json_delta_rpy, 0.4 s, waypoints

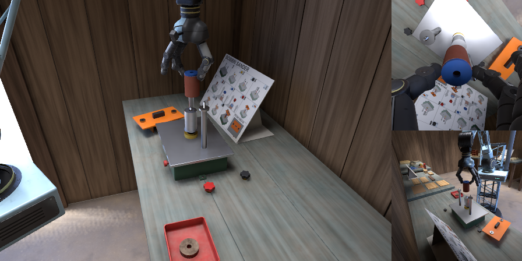R 703 -5 350, 0 0 -100, -16 99 0, 46, tips 0 -36 175, 30 94 176, 0 33 178, -30 95 176. Camera 56 -635 663, 62 59 -52, 68 -73 -1

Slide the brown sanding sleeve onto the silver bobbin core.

{"arm": {"position": {"x": -2.6, "y": 5.3, "z": -54.6}, "rotation": {"roll": 0.0, "pitch": 0.0, "yaw": 2.5}, "grip": 0.20, "thumb": {"thumb_x": 0.0, "thumb_y": 10.7, "thumb_z": -2.4}, "index": {"index_x": 0.0, "index_y": 0.7, "index_z": 0.1}, "middle": {"middle_x": 0.0, "middle_y": -17.9, "middle_z": -4.9}, "ring": {"ring_x": 0.0, "ring_y": -0.1, "ring_z": 0.1}}}
